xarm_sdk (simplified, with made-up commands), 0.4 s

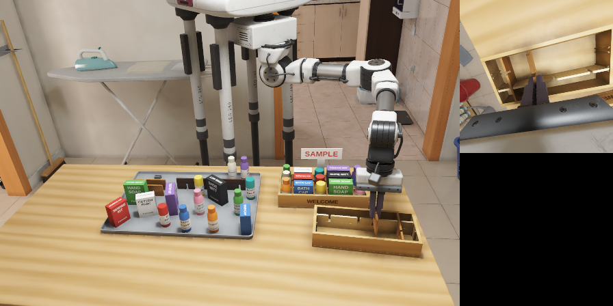R 839 -134 83, 12 -11 -99, -71 -70 -1, 4. Base. Camera 1364 -863 759, -76 43 -49, 53 85 -7
arm.set_servo_cartesian([839.2, -134.0, 83.3, -179.5, -9.4, -45.7])
arm.set_gripper_position(29)
base.move(0.0, 0.0, 0.0)

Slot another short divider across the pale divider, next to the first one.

arm.set_servo_cartesian([840.3, -135.6, 75.8, -179.5, -3.1, -45.7])
arm.set_gripper_position(0)
base.move(-0.1, 0.0, 0.0)
